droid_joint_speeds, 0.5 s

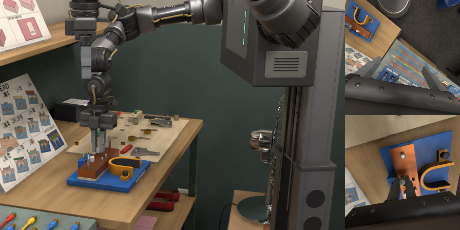R joints 80 15 -109 82 -65 -6 91, 534 -131 79, 1 3 -100, -92 40 0, 14. L joints 128 25 -128 88 -72 35 147, 572 272 422, 0 0 -100, 0 100 0, 110. Torso joints 865. Base. Camera 580 1498 665, -17 -95 -28, -99 16 3

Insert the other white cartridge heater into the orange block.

[-0.03, -0.01, -0.01, -0.04, 0.03, -0.01, -0.03, 1.00, 0.00, 0.00, 0.00, 0.00, 0.00, 0.00, 0.00, 0.00, 0.000, 0.000, 0.000, 0.000]
